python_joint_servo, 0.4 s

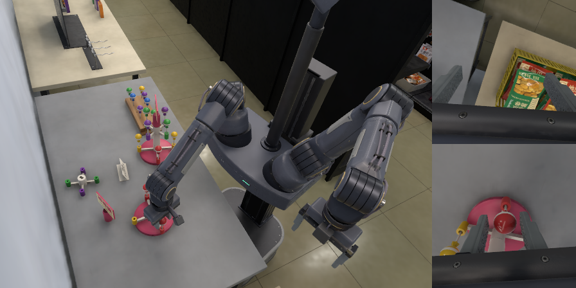R joints -44 68 -40 72 20 61 97, 532 -3 106, -6 -4 -100, 100 6 -6, 41. L joints -8 3 -23 83 -18 89 -16, 380 403 394, 0 0 -100, 0 100 0, 110. Torso joints 554. Base. Camera 857 428 1068, -54 -44 -72, -73 67 13
right.servo_j([-0.771, 1.186, -0.703, 1.258, 0.355, 1.062, 1.698])
right.gripper.move(0.041)
left.servo_j([-0.134, 0.054, -0.407, 1.440, -0.317, 1.556, -0.282])
left.gripper.move(0.110)
torso.move(0.554)
base.move(0.000, 0.000, 0.000)

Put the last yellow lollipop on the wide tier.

right.servo_j([-0.809, 1.061, -0.744, 1.220, 0.304, 1.221, 1.710])
